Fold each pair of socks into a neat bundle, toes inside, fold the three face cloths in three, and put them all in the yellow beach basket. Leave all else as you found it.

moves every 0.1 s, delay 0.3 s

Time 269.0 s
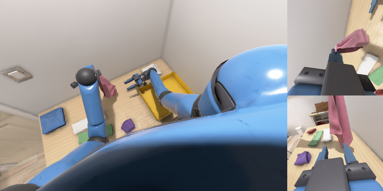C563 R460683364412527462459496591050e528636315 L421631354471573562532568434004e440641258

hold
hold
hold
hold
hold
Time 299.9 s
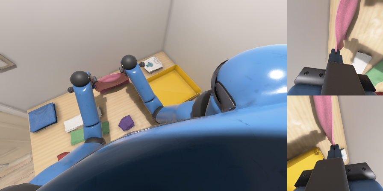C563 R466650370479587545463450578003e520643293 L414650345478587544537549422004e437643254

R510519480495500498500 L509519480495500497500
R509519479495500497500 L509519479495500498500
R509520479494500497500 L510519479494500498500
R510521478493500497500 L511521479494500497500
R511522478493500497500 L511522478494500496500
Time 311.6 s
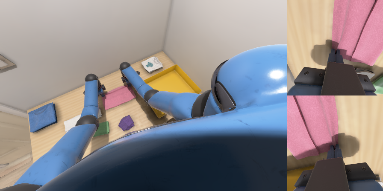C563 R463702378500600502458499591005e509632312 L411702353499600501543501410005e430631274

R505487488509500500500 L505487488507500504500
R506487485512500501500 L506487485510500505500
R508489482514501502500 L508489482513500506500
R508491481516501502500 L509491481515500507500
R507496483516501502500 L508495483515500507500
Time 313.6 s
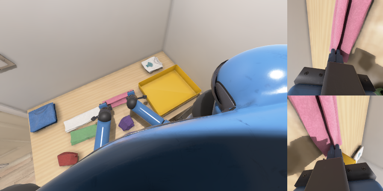C563 R473699356491573568468433567005e542648268 L421699331469571563530570436005e442648214

R500500500500500500517 L500499500500500500517
hold
hold
hold
hold
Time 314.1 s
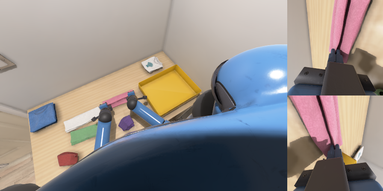C563 R473699356491573568468433567008e542648268 L421699331470571563530570436008e442648214

hold
hold
R501500499
L500500499
hold
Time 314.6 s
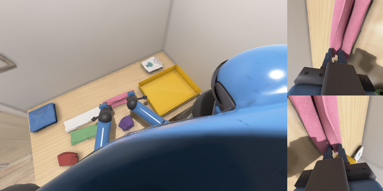C563 R473699356491573568468433567022e542648268 L421698331469571563530570436022e442648214

R501499499 L501499498
R502499496 L502499496
R503500493498500499500 L503500494498499499500
R504500490496500498500 L505500490497499498500
R506500488495500498500 L506499488496500498500
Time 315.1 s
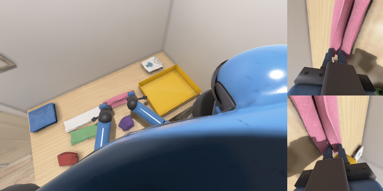C563 R473698355490573568468433567022e543648267 L421698330469571563530570436022e442648213

R506500487495500497500 L506500487494500498500
R506500488494501497500 L506500488493500497500
R504499491493501497500 L505500491493500496500
R503499494493500497500 L503499494493500496500
R501497497492499497500 L501497497492500496500
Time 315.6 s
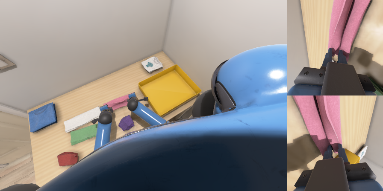C563 R477698348495580560466442574022e544648266 L424698323473579555534561429022e442647211

R500495500490499497500 L500495500490500496500
R499492502488499498500 L499492503488500495500
R498489503486499498500 L499489504487500494500
R498487503486499498500 L499487504487500493500
R497486503486498499500 L499486504486500493500
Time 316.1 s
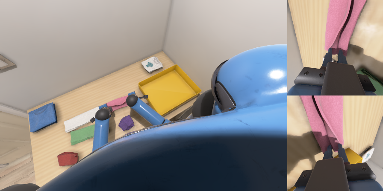C563 R477696347498589546462456582022e540648269 L425696322479589542538547420022e442648218

R498486503486498500500 L499486504486500494500
R498487504487498500500 L499487503488500495500
R498490503490499499500 L499490503491500496500
R499493502493499499500 L499493502493500497500
R500496501 L500496501496500498500
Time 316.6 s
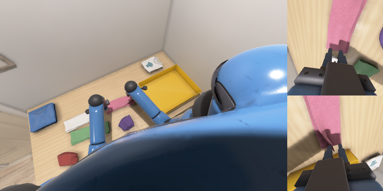C563 R476689349498598521458480589022e530647279 L424689324491598519542521412022e440647235

R500498500499500500500
hold
hold
R499504498498501500528 L500504501498500499528
R499509497496502500500 L501508502497501498500
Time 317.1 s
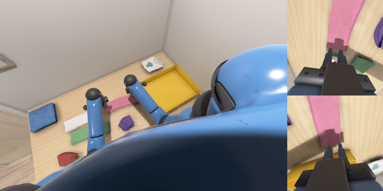C563 R475687349499599515458486589022e528647282 L424687325494599512543514411022e439646241

R498512497495502500500 L502511503496501498500
R498513496494502500500 L503513503495501498500
R499514495494502500500 L503514503495501498500
R499515496495502500500 L503515502495501498500
R498514497496501500500 L502514501496501498500
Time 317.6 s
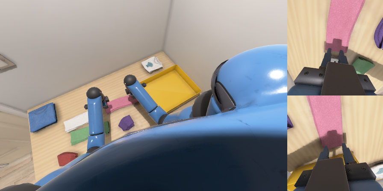C563 R474693347499600506461494592050e527646284 L425693326497600505542505409048e439646244

R499513498497501500500 L501513501498501499500
R500512499 L500512501499501499500
R500511499 L500511500
R500509499 L500509500
R500507499 L500506500
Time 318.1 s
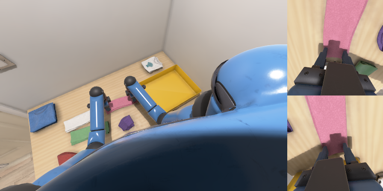C563 R474700346500600500462499593050e526646285 L426700327500600499540499408050e438644248

L500505499
R500504500
R500504500499500499500 L500504500
R500504500
hold
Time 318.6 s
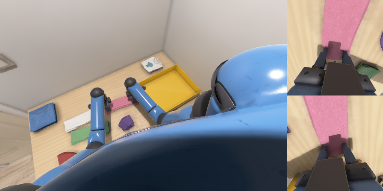C563 R474702347499600501462499593050e526646286 L425702327500600500540500408050e438645249

R500504500499500500497 L500504500499500500497
hold
hold
R500504500500500500500
hold
R500504500500500500497
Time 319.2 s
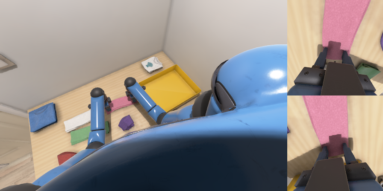C563 R474702347500600500462500593050e525646286 L426702327500600500540500408050e438645249

L500503500500500500497
R500504500499500500497
L500503500499500500497
R501503500500500500497
L500503500500500500497
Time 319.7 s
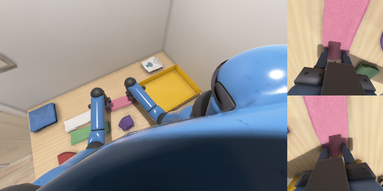C563 R474702347499600500463499593042e526646286 L426702327500600500540500408044e438645248

R500504500500500499497
L500503500500500500497
R501504500500500500497
L499503500499500500497
R501504500499500500497
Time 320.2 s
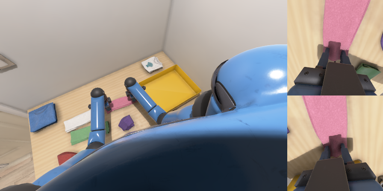C563 R474702347500600501463499593037e525646286 L426702327500600500540500408036e438645248

L500503500500500500497
R501504500500500499497
L500503499500500500497
R501504499500500500497
L499503500499500500497
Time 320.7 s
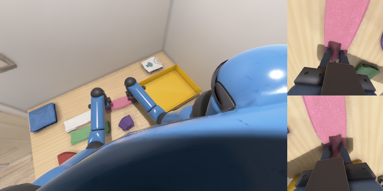C563 R474702347500600501463499593030e526646286 L426702327500600500540500408031e438645248

R501504499499500500497
L500503500500500500497
R500504500499500499497
L500503499499500500497
R501504500500500500497
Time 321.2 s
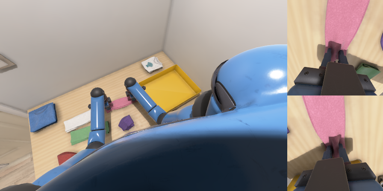C563 R474702347499600501463499593026e526646286 L426702327500600500540500408024e438645249

L500503500500500500497
R501504499500500499497
L499503499499500500497
R501504500499499500497
L500503500500499500497
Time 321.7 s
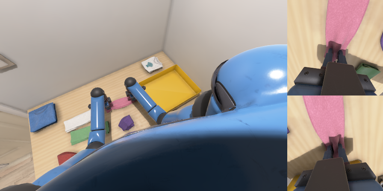C563 R474702347500600501463499593021e526646286 L426702327500600500540500408021e438645248

hold
hold
R501499500 L500498500
R501493500501500500500 L500492500500501500500
R501485501502500500497 L501485500502501500497
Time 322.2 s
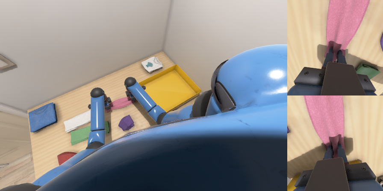C563 R474702347499600500462499592020e526646286 L426702327500600500540500409018e438645248

R502479501502500500500 L502478501
R502475501502500501500 L502474501502500499500
R502473502502500501500 L502473501503500499500
R501473503502500501497 L501474501503500500500
R501473503502500501500 L501474502503501500500
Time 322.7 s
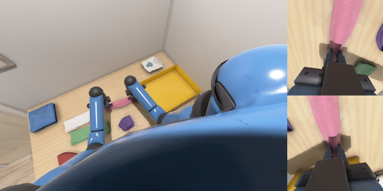C563 R474694347499600503462497592017e527646285 L426694327500600502540502408017e438645247

R501476502502500500500 L501476502
R501479502502500500500 L501479501502500499500
R501484501502500500497 L501483501
R501489500 L501489500501500500497
R500494500 L501494500
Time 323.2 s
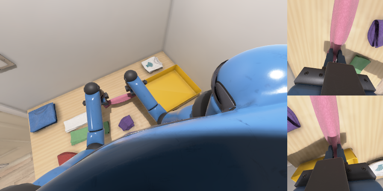C563 R475679348497600507462492592016e526646286 L427679328501600508539507408017e438645248

hold
hold
hold
hold
hold
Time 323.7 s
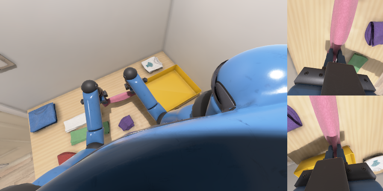C563 R475676348497600508462491592015e525646286 L428676328501600509539508408016e438644248

R505498502501500501500 L504498502501500500500
R510496505502499501500 L509496505502500500500
R514495508502499501500 L514494508503500500500
R518494511502500501500 L518494509503499500500
R521494513503499501500 L522494511503499500500
R523494514503499501500 L524494513503499500500
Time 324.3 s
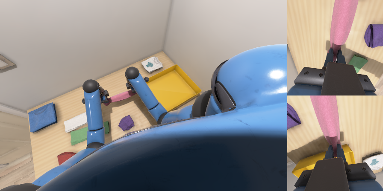C563 R480674351495599511461488591015e527646286 L432674331501599513540511409016e439644249

R524495515502499501500 L525495513503499500500
R525497515502499500500 L525497513
R527499516501499500500 L527499514502499499500
R529499518500498500500 L530499515502499498500
R531499520 L533500516501499498500
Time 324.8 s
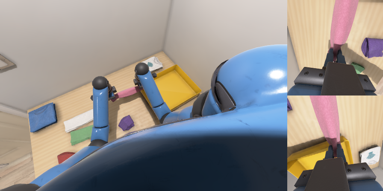C563 R492672358493599514460484590015e530646286 L444672337501599517541515410016e442643253

R534500521501498499500 L536500518501498498500
R537500522501498499500 L538499519501498498500
R537500523500498500500 L538499519501498498500
R536500522500498500500 L538500519501498498500
R535499521501498499500 L536500518501498498500
